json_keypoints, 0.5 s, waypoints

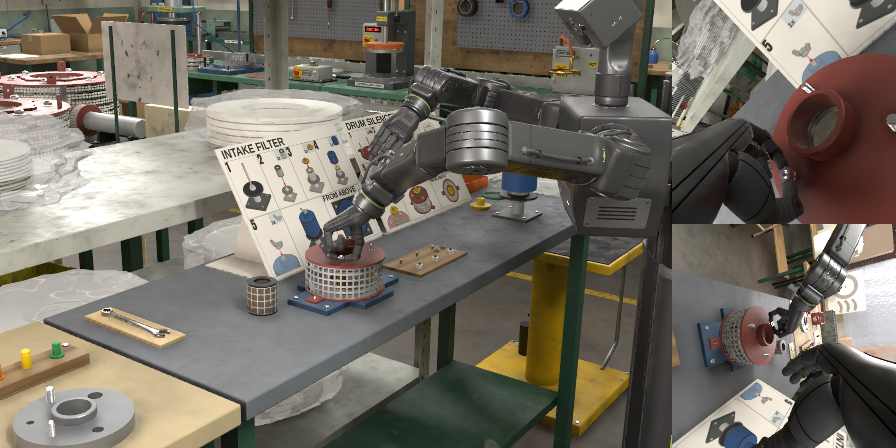R 491 -125 232, 53 -8 -84, 16 99 0, 72, tips 13 -3 104, 18 82 105, 4 81 105, -11 82 102, -23 82 89. L 556 144 86, 2 18 -98, -98 19 1, 4, tips 15 -27 91, 17 -52 91, 6 -36 57, -8 -34 51, -18 -33 46. Base. Camera 388 1690 614, 11 -95 -28, -99 -12 1
{"right": {"points": [426.6, -114.5, 332.9, 483.6, -170.4, 232.0, 497.9, -79.1, 231.9], "thumb": [12.8, -3.4, 104.3], "index": [17.6, 82.1, 104.9], "middle": [3.8, 81.2, 105.4], "ring": [-10.5, 81.8, 102.1], "little": [-23.4, 82.2, 88.8]}, "left": {"points": [553.6, 122.6, 203.5, 544.5, 146.8, 85.7, 568.3, 142.2, 85.4], "thumb": [14.9, -27.1, 91.3], "index": [16.5, -51.5, 91.3], "middle": [5.7, -36.2, 57.3], "ring": [-7.9, -33.5, 51.3], "little": [-17.9, -33.4, 46.4]}, "base": [0.0, 0.0, 0.000]}

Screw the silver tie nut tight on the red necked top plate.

{"right": {"points": [426.9, -115.8, 332.5, 483.9, -171.5, 231.6, 498.2, -80.4, 231.6], "thumb": [12.6, -3.9, 104.2], "index": [17.6, 82.2, 104.3], "middle": [3.7, 81.8, 105.1], "ring": [-10.4, 81.3, 102.0], "little": [-23.4, 82.4, 89.0]}, "left": {"points": [562.7, 120.9, 204.2, 546.3, 139.9, 86.4, 565.4, 145.8, 86.4], "thumb": [15.9, -41.3, 83.3], "index": [17.1, -40.0, 84.7], "middle": [5.7, -36.5, 58.8], "ring": [-8.4, -33.9, 51.8], "little": [-17.5, -33.3, 47.3]}, "base": [0.1, 0.0, 0.000]}
